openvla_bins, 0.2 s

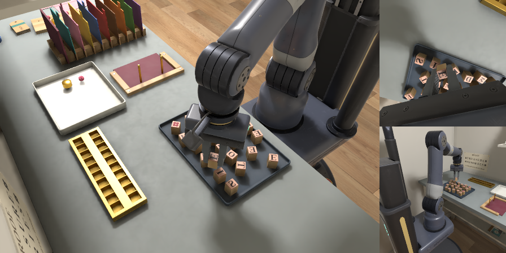R 50 64 654, 0 68 74, -96 -22 19, 19. Base. Camera 1390, 0 -68 -74

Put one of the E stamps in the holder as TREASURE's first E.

90 125 132 127 184 187 34 128 128 128
